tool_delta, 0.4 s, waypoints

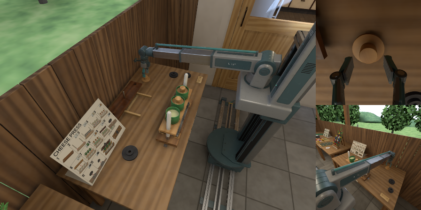R -124 957 1291, 0 100 0, 36 0 93, 57. Base. Camera 1030, -1 73 68, 100 1 0

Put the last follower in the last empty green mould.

R500500524500500500500 B500500500
